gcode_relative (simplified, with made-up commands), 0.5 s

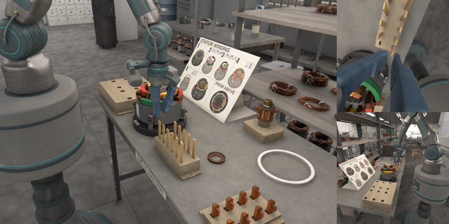R 273 -376 151, 0 2 -100, -95 32 1, 13. Base. Camera -292 -941 567, 65 60 -46, 68 -74 0

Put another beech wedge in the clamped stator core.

G91 G1 X-1.1 Y-1.7 Z-40.8 A-0.3 B-0.2 C-0.5 S13.0
